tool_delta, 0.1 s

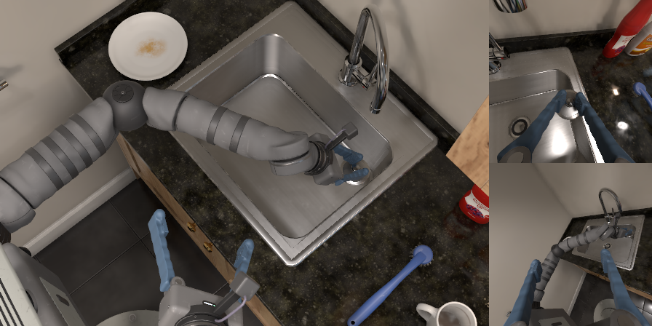R -77 895 245, -5 49 87, 88 44 -19, 124. L 223 1325 521, 64 75 19, 28 0 -96, 19. Camera 2320, -2 93 37, 100 2 0

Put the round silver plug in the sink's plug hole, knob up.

R500500500500500500500 L465443490496499504492
